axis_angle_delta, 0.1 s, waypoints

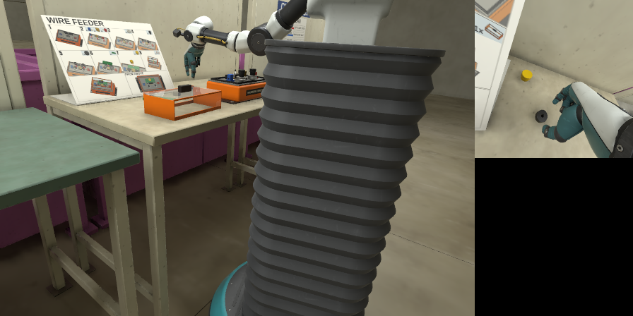R 605 -469 918, -1 0 -100, 71 -70 -1, 32, tips 15 14 124, 15 79 126, 6 43 74, -10 40 66, -22 39 60. Base. Camera -1 787 1089, 25 -89 -38, -95 -30 6

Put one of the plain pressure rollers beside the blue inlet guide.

position: 0.0 0.0 0.0; rotation: -0.70 -0.52 -0.48 0.3; gripper: 3.4; thumb: -0.1 -0.1 0.0; index: 0.0 0.0 0.0; middle: 0.0 0.0 0.0; ring: 0.0 0.0 0.0; little: 0.0 0.0 -0.1
base: 0.0 0.0 0.0
